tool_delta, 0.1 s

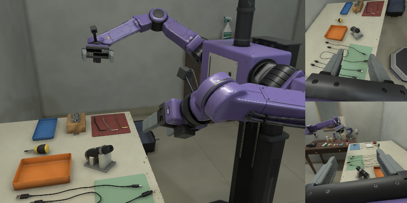R -213 226 1040, 23 7 -97, -97 -11 -23, 94. L 15 301 585, -53 60 59, 85 36 39, 59. Camera 1386, 0 37 93, 100 0 0

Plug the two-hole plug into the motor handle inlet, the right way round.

R500500500500500500500 L476514545476489525492
